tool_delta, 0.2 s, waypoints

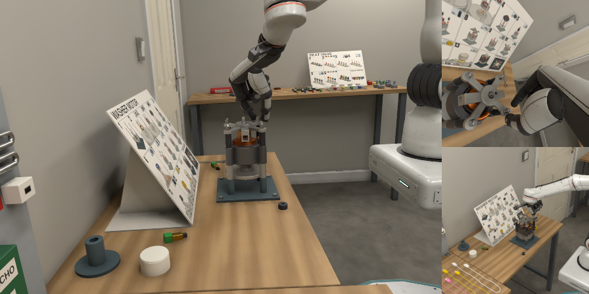R 92 169 927, 23 94 24, -70 -1 71, 7, tips 21 46 177, 22 87 178, 9 62 105, -14 57 94, -30 55 85. Base. Camera 1165, -2 27 96, 100 6 0

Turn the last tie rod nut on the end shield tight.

R521509493500500500499t500500500i500499500m500500500l501500500 B500500500
